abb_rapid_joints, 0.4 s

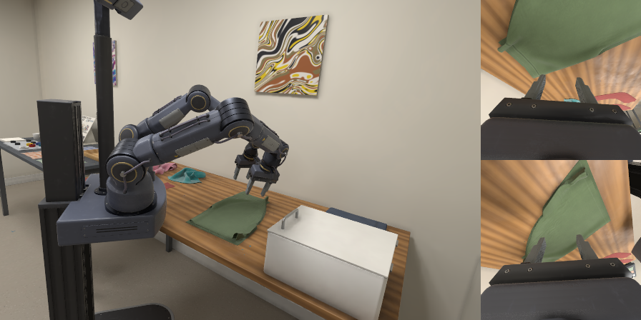R joints 12 57 35 76 -29 66 -62, 537 -69 176, -16 35 -92, -99 -2 17, 61. L joints -37 66 -44 71 -2 67 109, 555 159 172, -9 39 -91, -99 -13 5, 61. Torso joints 593. Base. Camera 117 -1020 550, 33 92 -23, 94 -32 8
T_ROB_R: MoveAbsJ [12.2,56.9,34.6,75.7,-28.8,65.6,-61.9], vmax, fine, tool0;
T_ROB_R: g_MoveTo 61.3;
T_ROB_L: MoveAbsJ [-37.3,65.7,-44.0,70.9,-1.9,67.1,109.0], vmax, fine, tool0;
T_ROB_L: g_MoveTo 60.7;
Set_torso [593.2];
Set_base [0.0,0.0,0.0];

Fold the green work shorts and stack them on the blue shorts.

T_ROB_R: MoveAbsJ [9.5,59.8,36.6,70.2,-31.1,70.4,-72.1], vmax, fine, tool0;
T_ROB_R: g_MoveTo 64.3;
T_ROB_L: MoveAbsJ [-40.4,62.5,-46.2,77.1,1.1,67.1,116.8], vmax, fine, tool0;
T_ROB_L: g_MoveTo 64.7;
Set_base [0.1,-0.1,0.0];
